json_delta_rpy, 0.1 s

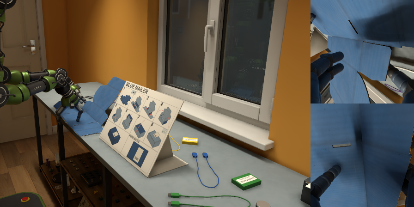R 381 -58 22, -5 14 -99, -100 7 6, 77, tips 0 -47 145, 12 47 146, -12 47 146. L 548 139 48, 27 -80 -54, 60 58 -55, 66, tips 0 42 146, 12 -41 146, -12 -41 146. Base. Camera -60 -1471 533, 56 78 -28, 82 -57 2

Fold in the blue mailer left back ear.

{"right": {"grip": 0.62}}
